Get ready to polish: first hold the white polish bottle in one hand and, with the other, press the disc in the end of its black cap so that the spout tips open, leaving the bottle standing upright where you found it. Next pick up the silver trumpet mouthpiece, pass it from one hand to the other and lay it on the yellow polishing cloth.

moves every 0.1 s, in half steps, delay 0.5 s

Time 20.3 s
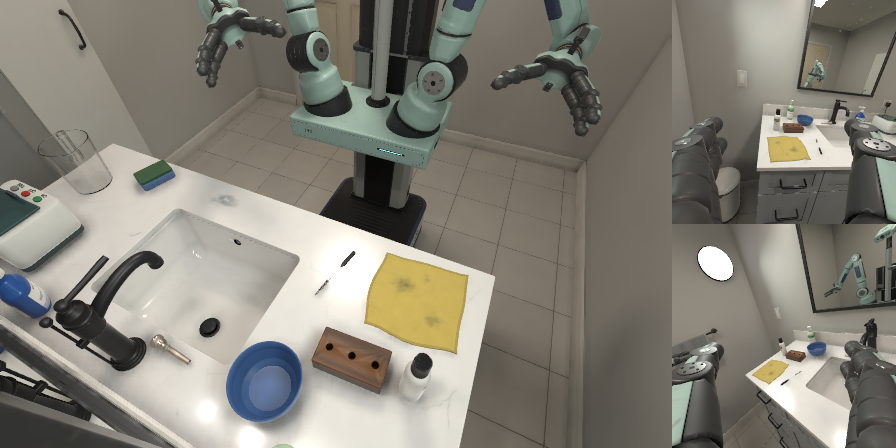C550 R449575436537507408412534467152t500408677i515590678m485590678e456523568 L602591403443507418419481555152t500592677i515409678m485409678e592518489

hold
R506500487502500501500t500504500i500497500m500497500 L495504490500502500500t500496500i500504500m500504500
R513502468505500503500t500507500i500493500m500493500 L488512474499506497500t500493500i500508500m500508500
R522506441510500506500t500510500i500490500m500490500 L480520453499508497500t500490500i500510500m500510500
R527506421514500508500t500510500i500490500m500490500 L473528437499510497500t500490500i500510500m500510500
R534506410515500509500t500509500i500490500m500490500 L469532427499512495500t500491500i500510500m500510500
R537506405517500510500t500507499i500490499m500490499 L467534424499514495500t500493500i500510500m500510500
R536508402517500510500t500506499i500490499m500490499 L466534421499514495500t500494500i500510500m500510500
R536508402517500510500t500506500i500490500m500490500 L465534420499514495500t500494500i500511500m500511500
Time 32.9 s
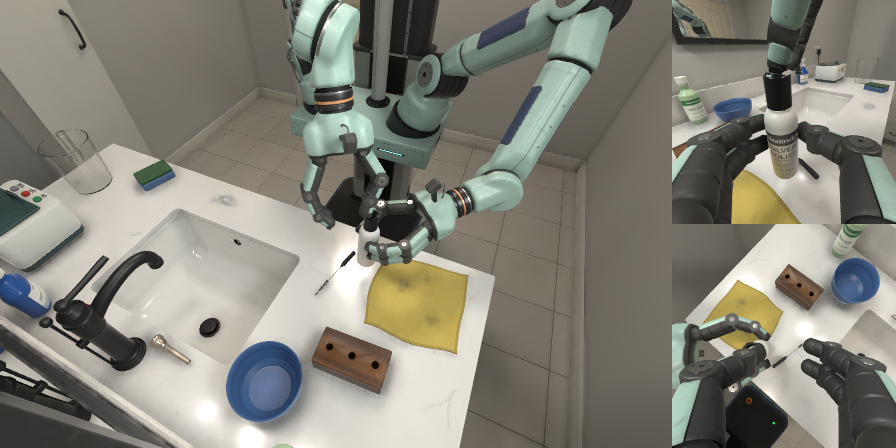C550 R503612352508594466402502481047t500465677i515535678m485535678e485555463 L515635354406521472471500596033t500526675i515472677m485471678e615555423

R497440536t500498500 L503502499
R492438559t500501499 L506502483
R489448575t500502499 L510504461
R489458575 L515504437
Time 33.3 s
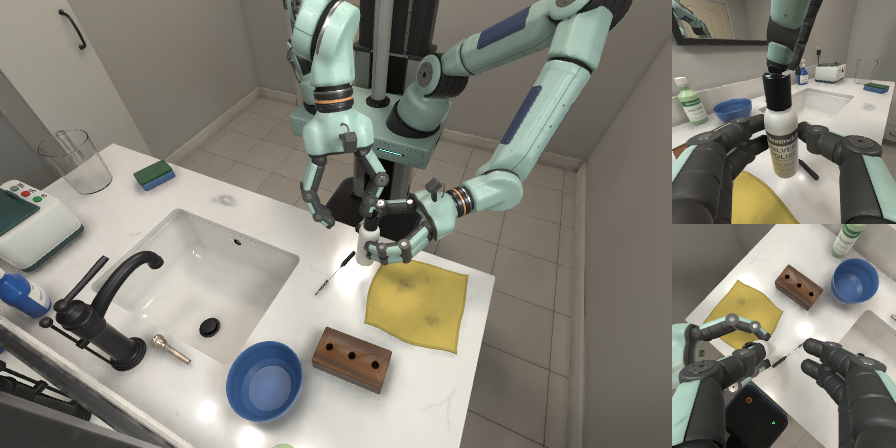C550 R503610352508594467402501481049t500463677i515535678m485535678e486556462 L515634353406520472471500596033t500526675i515472677m485471678e615554423

R490466566 L522504417
R493476550 L526504403
R497484536502500501500 L526504399
R497492520 L525504398
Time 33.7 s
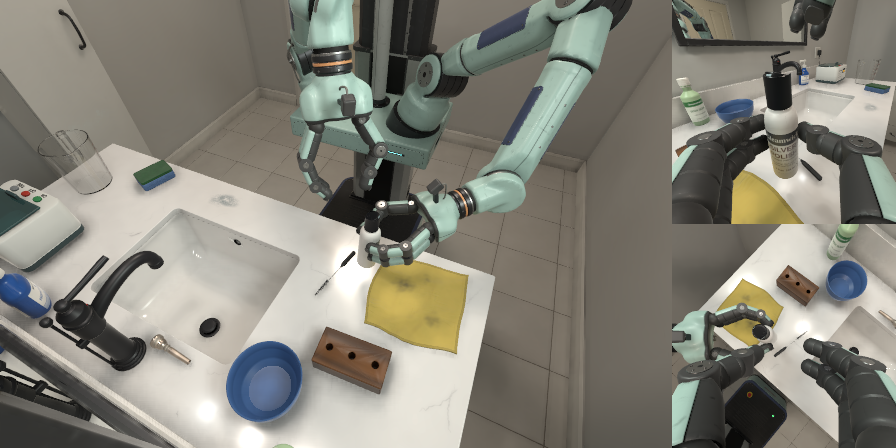C550 R502598363507594466402500481049t500463677i515535678m485535678e484543474 L516634350406521472471500596033t500526675i515472677m485471677e615556421

L525504398
L524502400
L523502404
R500498500 L522504415
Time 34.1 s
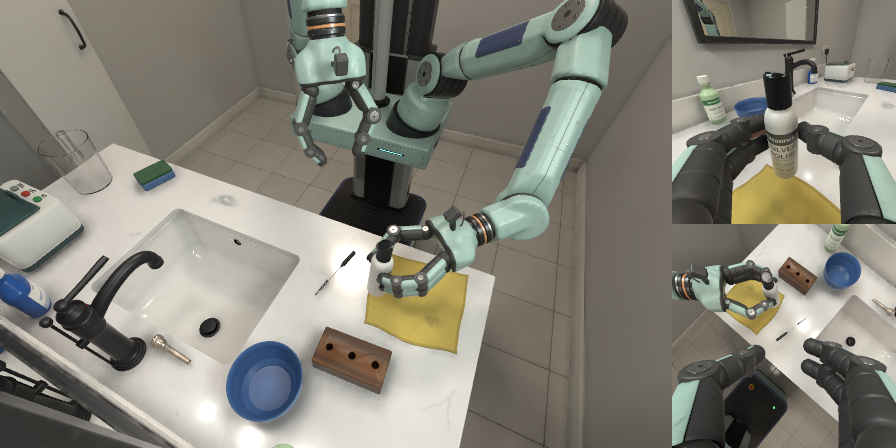C550 R500593374507594466402500481049t500464677i515535678m485535678e481534485 L521635330406521472472499596033t500526675i515472677m485471677e613565413

L519504423
L518506429
L515520441
L510534457
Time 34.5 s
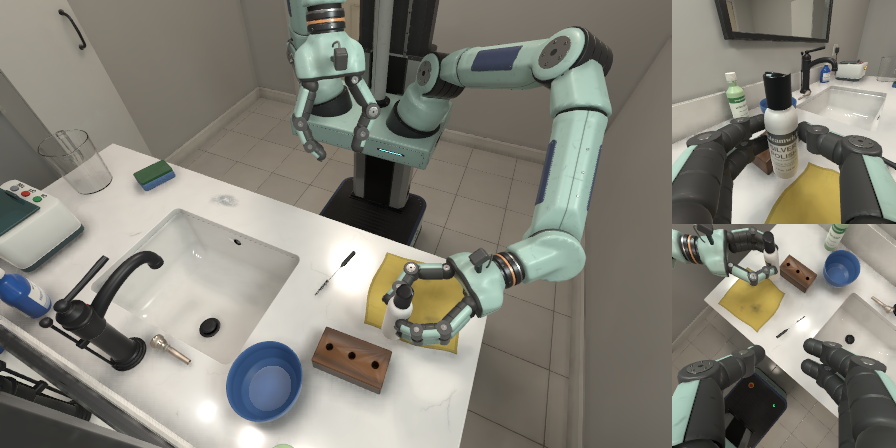C550 R500593375507594466402500481049t500464677i515535678m485535678e481534486 L526635311406521473472499596033t500526675i515472677m485471677e609574406

L506538475
L503532490
L501524498
L500518500t500474490m500524492
